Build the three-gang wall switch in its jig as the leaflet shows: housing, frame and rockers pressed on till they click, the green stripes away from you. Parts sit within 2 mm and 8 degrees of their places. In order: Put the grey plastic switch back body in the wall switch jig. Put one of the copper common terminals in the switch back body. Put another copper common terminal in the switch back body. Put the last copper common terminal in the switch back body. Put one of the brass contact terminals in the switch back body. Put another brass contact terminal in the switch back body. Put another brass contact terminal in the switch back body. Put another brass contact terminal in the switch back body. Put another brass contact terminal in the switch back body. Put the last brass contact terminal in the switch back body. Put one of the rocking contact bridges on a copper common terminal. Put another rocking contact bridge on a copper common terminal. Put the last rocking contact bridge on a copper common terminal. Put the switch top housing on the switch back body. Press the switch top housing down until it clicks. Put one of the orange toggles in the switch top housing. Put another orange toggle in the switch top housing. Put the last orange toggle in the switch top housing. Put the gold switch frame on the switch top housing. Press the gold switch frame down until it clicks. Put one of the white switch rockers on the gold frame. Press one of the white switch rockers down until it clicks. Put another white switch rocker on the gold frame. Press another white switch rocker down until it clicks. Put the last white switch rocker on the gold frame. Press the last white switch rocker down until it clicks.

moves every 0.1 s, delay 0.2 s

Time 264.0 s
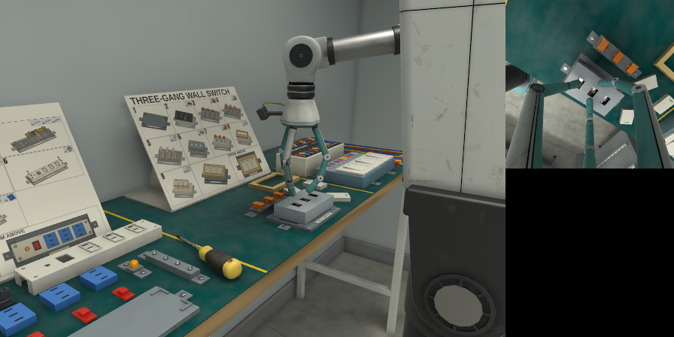C515 R527566468500600500546500589039t500475699i522513699m478513699e614478457

R470503533501478500500
R476507526501479500500
R484511517501482500500
R492513508501486500500
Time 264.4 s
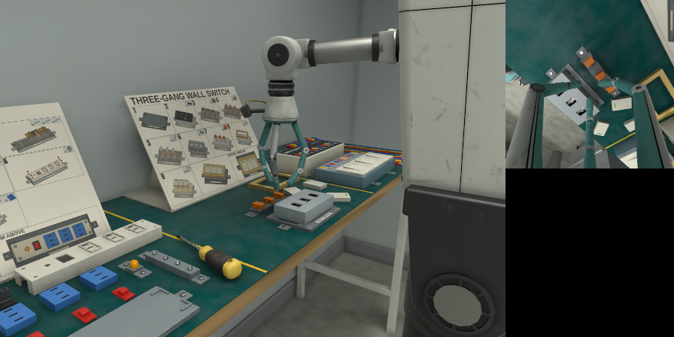C515 R517567479500600499523501597039t500475699i522513699m478513699e604485460

R497511502501491500500
hold
hold
hold
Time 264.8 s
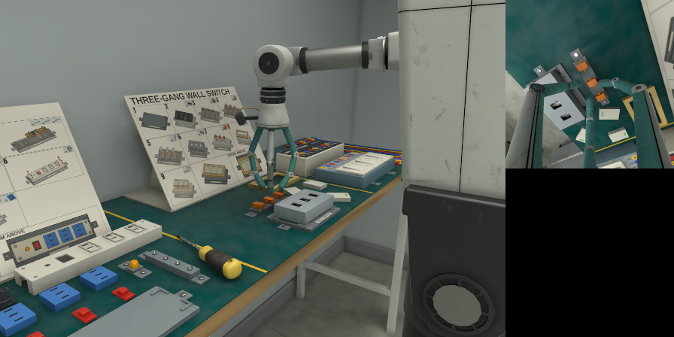C515 R515571482500600500510500600039t500475699i522513699m478513699e601487460

hold
R500499499
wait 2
R500507498
R500515498500501501500
R500519498
R500516499
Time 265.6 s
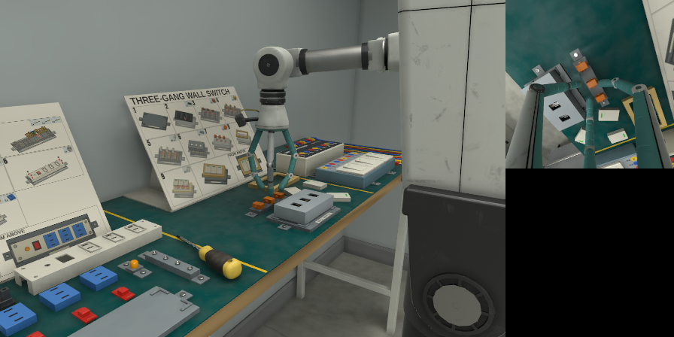C515 R515573482500600500510500600039t500475699i522513699m478513699e600488460

R500509499500500500500
R500504499
hold
hold
